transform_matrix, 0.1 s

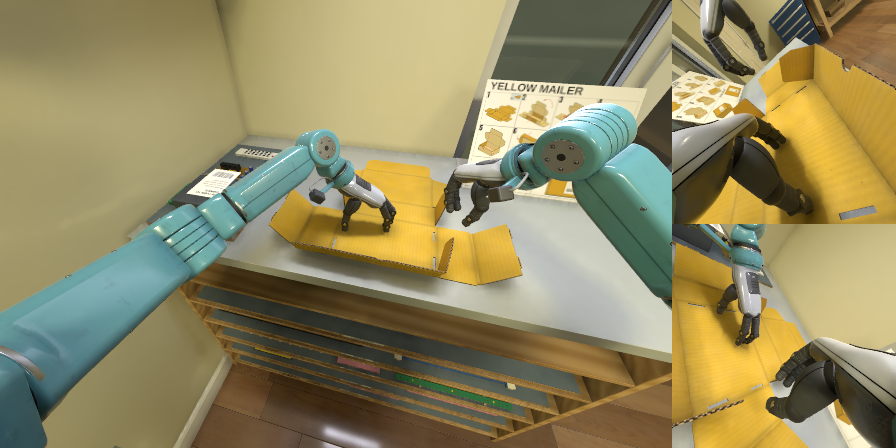R 595 -120 994, 5 -3 -100, 86 51 3, 27, tips 15 26 124, 21 68 126, 4 68 125. L 614 62 897, 1 0 -100, -27 96 -1, 83, tips 14 1 125, 21 -97 126, 4 -97 125. Base. Head 14 43. Camera 168 20 1315, 71 18 -68, 25 -97 0
right matrix: -0.512 0.857 0.051 0.595 0.857 0.514 -0.029 -0.120 -0.052 0.029 -0.998 0.994; gripper: 0.027; thumb: 0.015 0.026 0.124; index: 0.021 0.068 0.126; middle: 0.004 0.068 0.125
left matrix: -0.963 -0.270 0.014 0.614 -0.270 0.963 -0.001 0.062 -0.013 -0.005 -1.000 0.897; gripper: 0.083; thumb: 0.014 0.001 0.125; index: 0.021 -0.097 0.126; middle: 0.004 -0.097 0.125
base: 0.000 0.000 0.000
head: 0.251 0.748

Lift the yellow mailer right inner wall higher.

right matrix: -0.614 0.780 0.121 0.598 0.780 0.623 -0.056 -0.141 -0.119 0.060 -0.991 0.998; gripper: 0.028; thumb: 0.015 0.025 0.124; middle: 0.004 0.069 0.125
left matrix: -0.962 -0.273 0.003 0.613 -0.273 0.962 -0.009 0.067 0.000 -0.010 -1.000 0.881; gripper: 0.087; thumb: 0.015 0.003 0.125; index: 0.021 -0.096 0.126; middle: 0.004 -0.099 0.126
